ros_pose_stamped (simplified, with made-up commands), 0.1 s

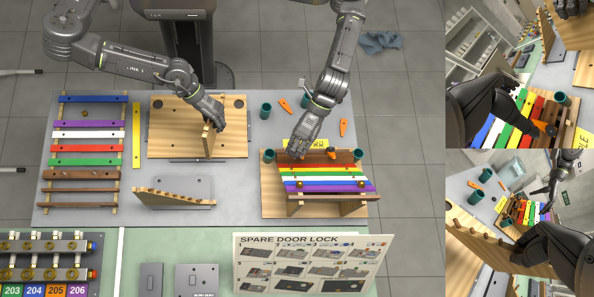R 479 120 208, 29 -5 -95, 23 97 2, 8, tips 13 26 105, 19 46 106, 4 47 106, -10 63 102, -23 64 91. L 535 369 210, 10 0 -99, -82 56 -9, 81, tips 13 10 103, 18 -89 104, 3 -90 105, -11 -90 102, -24 -88 86. Base. Camera 931 145 1246, -34 1 -94, 0 100 0
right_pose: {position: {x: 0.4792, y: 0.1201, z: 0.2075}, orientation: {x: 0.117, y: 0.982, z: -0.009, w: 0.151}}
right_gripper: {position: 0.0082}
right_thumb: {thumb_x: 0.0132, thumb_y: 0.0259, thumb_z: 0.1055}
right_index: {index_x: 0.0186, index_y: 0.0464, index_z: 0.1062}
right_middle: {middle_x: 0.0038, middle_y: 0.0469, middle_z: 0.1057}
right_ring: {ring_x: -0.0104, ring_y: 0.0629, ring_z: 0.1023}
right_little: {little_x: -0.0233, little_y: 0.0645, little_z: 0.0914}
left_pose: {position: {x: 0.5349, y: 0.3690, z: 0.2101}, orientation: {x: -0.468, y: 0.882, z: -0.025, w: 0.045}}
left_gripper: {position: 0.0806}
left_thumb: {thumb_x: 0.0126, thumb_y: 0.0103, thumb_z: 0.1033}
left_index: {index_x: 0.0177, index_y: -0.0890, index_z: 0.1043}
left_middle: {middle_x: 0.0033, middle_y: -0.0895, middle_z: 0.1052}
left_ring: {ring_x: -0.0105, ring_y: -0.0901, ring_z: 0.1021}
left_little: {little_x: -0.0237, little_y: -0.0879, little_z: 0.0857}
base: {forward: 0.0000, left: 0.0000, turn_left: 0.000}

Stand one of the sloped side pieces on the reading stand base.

right_pose: {position: {x: 0.4590, y: 0.1423, z: 0.2010}, orientation: {x: 0.026, y: 0.986, z: -0.003, w: 0.168}}
right_gripper: {position: 0.0000}
right_thumb: {thumb_x: 0.0142, thumb_y: 0.0473, thumb_z: 0.0979}
right_index: {index_x: 0.0164, index_y: 0.0355, index_z: 0.1016}
right_middle: {middle_x: 0.0041, middle_y: 0.0383, middle_z: 0.1011}
right_ring: {ring_x: -0.0104, ring_y: 0.0627, ring_z: 0.1023}
right_little: {little_x: -0.0233, little_y: 0.0643, little_z: 0.0914}
left_pose: {position: {x: 0.5348, y: 0.3691, z: 0.2101}, orientation: {x: -0.468, y: 0.882, z: -0.025, w: 0.045}}
